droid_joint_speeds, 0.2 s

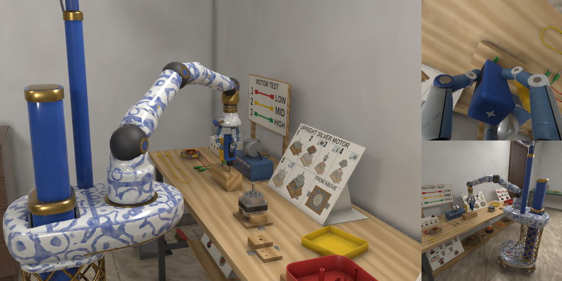R joints -47 54 -23 58 19 73 -60, 543 354 175, -2 -2 -100, 6 100 -2, 41, tips 0 -27 146, 25 13 145, -27 14 145. Torso joints 544. Base. Camera -176 -1250 656, 36 90 -25, 93 -37 0

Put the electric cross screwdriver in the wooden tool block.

[0.00, 0.01, 0.01, 0.02, 0.00, -0.03, 0.00, 0.82, 0.000, 0.000, 0.000, 0.000, 0.000, 0.000, 0.000, 0.000, 0.000, 0.000, 0.000, 0.000, 0.00]
